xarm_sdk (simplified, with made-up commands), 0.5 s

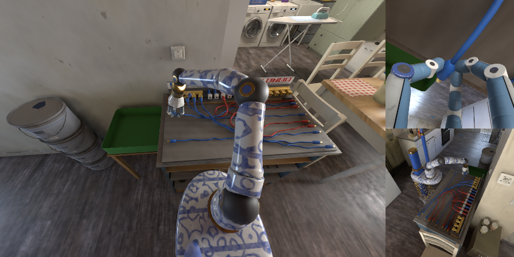R 558 220 82, 2 22 -97, -100 -6 -4, 12, tips 0 -17 145, 11 9 142, 2 11 140. Base. Head -4 53. Camera 14 145 651, 60 -4 -80, -7 -100 0
arm.set_servo_cartesian([558.3, 220.4, 82.3, -177.9, 12.8, -85.9])
arm.set_gripper_position(71)
arm.move_thumb(0.0, -16.5, 145.2)
arm.move_index(11.3, 8.9, 141.8)
arm.move_middle(1.5, 10.7, 139.6)
base.move(0.0, 0.0, 0.0)
head.move(-4.0, 53.0)

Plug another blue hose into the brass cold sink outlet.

arm.set_servo_cartesian([566.9, 224.7, 107.2, -178.5, 13.0, -125.6])
arm.set_gripper_position(254)
arm.move_thumb(0.0, 23.3, 112.3)
arm.move_index(-26.6, -15.1, 100.1)
arm.move_middle(29.5, -17.3, 98.8)
base.move(0.1, -0.1, 0.0)
